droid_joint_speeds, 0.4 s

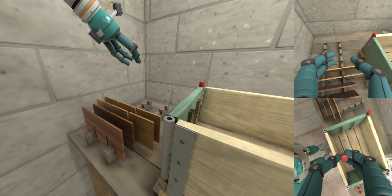R joints 99 55 -45 116 -74 99 -68, 368 -64 1168, 15 24 -96, 91 -41 4, 7, tips 0 -12 145, 12 11 147, -12 13 147. L joints 101 103 -91 134 -115 43 -36, 477 287 1081, 71 -19 -68, -27 -96 -1, 38, tips 0 28 145, 12 -27 146, -12 -27 146. Torso joints 481. Base. Head 31 21. Camera 188 48 1076, 80 49 -35, 52 -85 0

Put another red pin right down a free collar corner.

[0.33, -0.63, -0.22, -0.21, -0.14, -0.05, 0.36, 1.00, 0.000, 0.000, 0.000, 0.000, 0.000, 0.000, 0.000, 0.000, 0.000, 0.00, 0.00, 0.00, 0.00, 0.00, 0.00, 0.00, 0.70, 0.000, 0.000, 0.000, 0.000, 0.000, 0.000, 0.000, 0.000, 0.000, 0.000, 0.000, 0.000, 0.000, 0.00, 0.00]
